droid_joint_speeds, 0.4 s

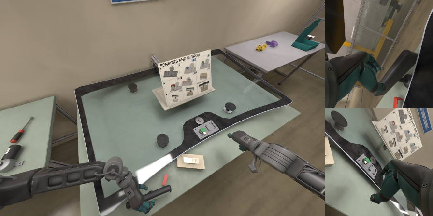R joints 53 89 -75 125 43 -40 19, 473 -381 1058, 20 -31 -93, 85 52 1, 41, tips 15 8 124, 15 85 125, 6 43 74, -10 40 66. L joints 48 63 -89 130 -70 52 58, 202 75 996, 6 -56 -83, 90 39 -20, 44, tips 15 -17 124, 21 -76 125, 4 -77 125, -13 -77 122. Torso joints 498. Base. Camera 234 6 1654, 60 5 -80, 8 -100 0

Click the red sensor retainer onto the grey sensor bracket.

[0.00, 0.00, 0.00, 0.00, 0.00, 0.00, 0.00, 0.57, 0.000, 0.000, 0.000, 0.000, 0.000, 0.000, 0.000, 0.000, 0.000, 0.000, 0.000, 0.000, -0.11, -0.10, -0.06, -0.19, -0.06, -0.03, -0.13, 0.54, 0.000, 0.000, 0.000, 0.000, 0.000, 0.000, 0.000, 0.000, 0.000, 0.000, 0.000, 0.000, 0.000, 0.000, 0.000, 0.000]
